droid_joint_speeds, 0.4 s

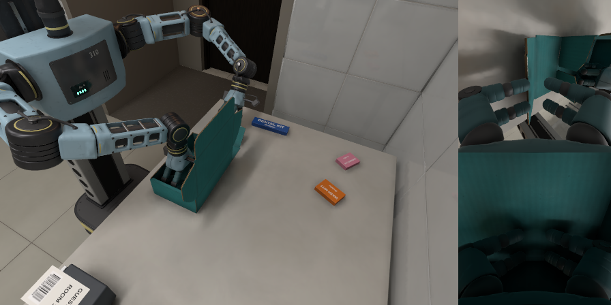R joints 94 17 -107 85 -85 73 -26, 479 -27 -3, 1 0 -100, 6 -100 0, 27, tips 20 -21 110, 19 22 110, -19 22 110, -19 -21 110. L joints 99 63 -113 92 -50 60 -73, 500 233 51, 5 -59 -80, 6 -80 60, 17, tips 19 19 109, 19 -13 105, -19 -14 104, -19 20 109. Torso joints 582. Base. Camera 865 -425 684, -33 61 -72, 86 50 4

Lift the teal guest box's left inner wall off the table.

[0.00, -0.01, 0.00, -0.01, 0.00, 0.00, 0.00, 0.76, 0.001, 0.002, -0.003, 0.000, -0.005, -0.001, 0.000, -0.009, -0.002, 0.000, 0.000, 0.000, 0.10, -0.15, -0.04, 0.10, 0.02, -0.12, 0.21, 0.80, 0.000, 0.005, 0.000, 0.000, -0.016, 0.008, 0.000, -0.016, 0.010, 0.000, 0.004, 0.001, 0.002, 0.000, 0.000, 0.000]
